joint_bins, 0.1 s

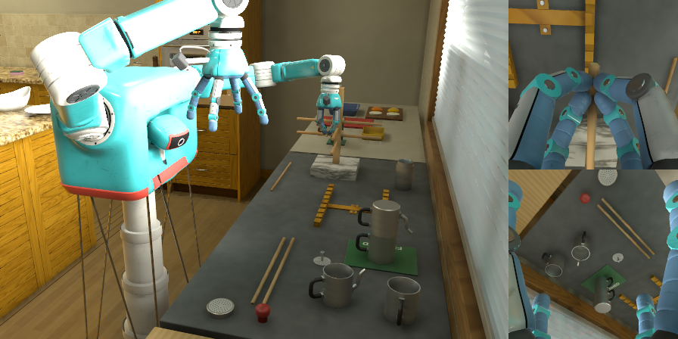R joints 109 80 -74 94 -63 111 133, 409 -348 463, 0 0 -100, 0 100 0, 126, tips 0 -73 123, 72 0 123, 0 72 123, -72 0 123. L joints 68 68 -50 83 -86 97 -103, 510 376 260, 1 -12 -99, -69 -72 8, 8, tips 0 10 123, 11 0 123, 0 -12 123, -11 0 123. Torso joints 542. Base. Camera 702 -1178 664, -26 91 -33, 96 28 0

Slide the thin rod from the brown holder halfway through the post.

128 128 128 128 128 128 128 255 128 128 128 128 128 128 128 128 128 128 128 128 128 128 128 127 128 128 127 0 128 128 128 128 128 128 128 128 128 128 128 128 128 128 128 128
